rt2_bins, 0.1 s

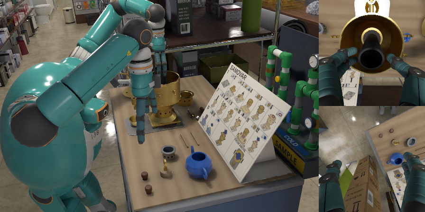R 410 -298 315, 0 0 -100, 0 100 0, 126, tips 0 -75 146, 12 74 147, -12 74 147. L 374 227 261, 1 0 -100, -30 95 -1, 62, tips 0 40 145, 12 -38 146, -12 -39 146. Base. Camera 564 -986 727, -15 87 -46, 99 13 -7

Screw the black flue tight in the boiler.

0 128 128 128 128 128 128 0 128 128 128 128 128 128 128 128 128 128 128 128 128 128 128 141 128 125 128 128 132 128 128 131 128 128 128 128
